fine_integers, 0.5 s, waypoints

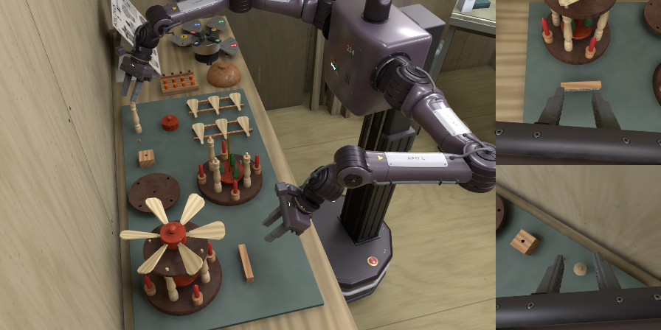R 762 -324 183, 50 29 -82, 50 -87 0, 40. L 529 379 197, 59 -16 -79, -26 -96 0, 37. Base. Camera 810 978 1127, -24 -65 -72, -94 35 0
76215,-32410,18299,-27561,-7367,-8714,3957,52886,37895,19655,28665,-3823,9833,3739,0,0,0

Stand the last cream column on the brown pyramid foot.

76177,-32414,12444,-27536,-7455,-8637,3957,52918,37896,19641,28669,-3823,9825,3739,-15,1,1
